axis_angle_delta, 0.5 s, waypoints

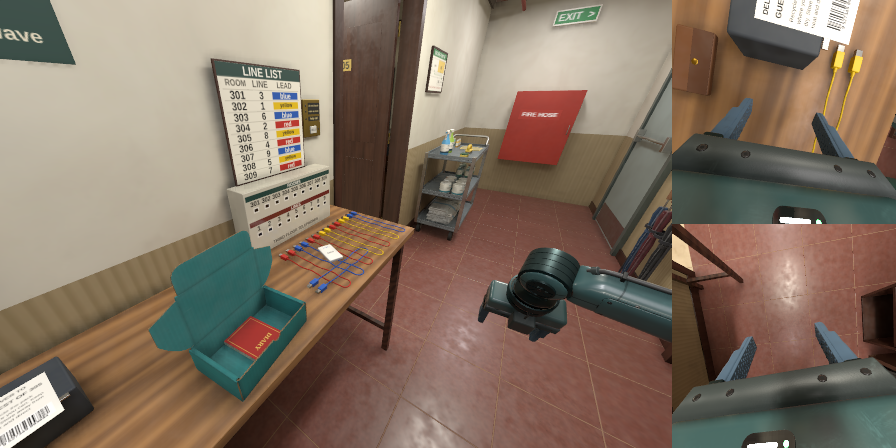R 481 -364 910, 33 -21 -92, -52 -86 1, 82. L 212 579 894, 31 -21 -93, -54 -84 1, 84. Base. Head 0 27. Camera 121 0 1335, 89 0 -45, 0 -100 0

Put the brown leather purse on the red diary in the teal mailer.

right position: 0.0 0.0 0.0
left position: 5.3 10.8 -0.7; rotation: 0.69 -0.34 0.64 0.4
base: 0.0 0.0 0.0
